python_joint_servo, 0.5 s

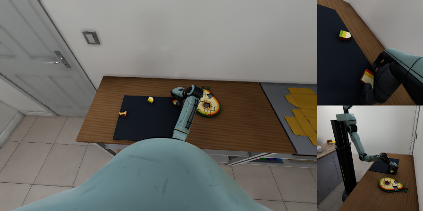R joints 20 19 93 28 -86 -45, 649 -88 871, 0 0 -100, 86 50 0, 29, tips 22 23 129, 22 90 130, 8 52 90, -13 49 79. Torso joints 665. Base. Camera 100 5 1632, 55 4 -83, 7 -100 0
arm.servo_j([0.342, 0.337, 1.617, 0.483, -1.509, -0.788])
arm.gripper.move(0.029)
arm.move_thumb(0.022, 0.023, 0.129)
arm.move_index(0.022, 0.090, 0.130)
arm.move_middle(0.008, 0.052, 0.090)
arm.move_ring(-0.013, 0.049, 0.079)
torso.move(0.665)
base.move(0.000, 0.000, 0.000)

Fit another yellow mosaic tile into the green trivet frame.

arm.servo_j([0.342, 0.334, 1.608, 0.483, -1.497, -0.793])
arm.gripper.move(0.023)
arm.move_thumb(0.022, 0.028, 0.128)
arm.move_index(0.022, 0.085, 0.130)
